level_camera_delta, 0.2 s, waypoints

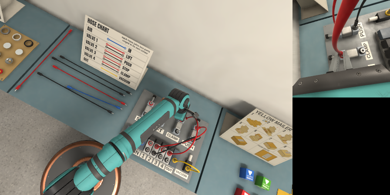R 375 845 162, 49 84 -24, -45 0 -89, 13. Base. Camera 961, 16 94 31, 99 -17 0

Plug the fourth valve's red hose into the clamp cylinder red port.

R501524501500500501487 B501499500
